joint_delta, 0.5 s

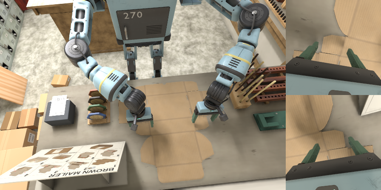R joints 89 12 -97 63 -106 64 -124, 591 -53 39, 23 8 -97, 1 -100 -8, 90. L joints 103 35 -122 77 91 -47 46, 584 258 38, 24 -7 -97, 2 -100 8, 90. Torso joints 503. Base. Camera 838 -39 840, -47 0 -89, 8 100 -4

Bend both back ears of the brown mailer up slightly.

R472480493452491469481500 L461484504464487526494500 B500500500
